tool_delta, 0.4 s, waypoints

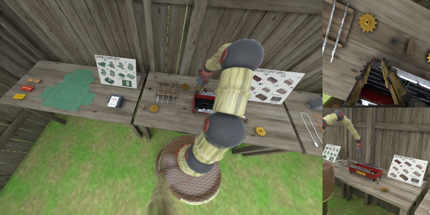R 330 790 586, 0 100 0, 96 0 28, 36. Base. Camera 922, 0 88 47, 100 0 0

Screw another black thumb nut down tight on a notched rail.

R503494473500500500500 B500500500
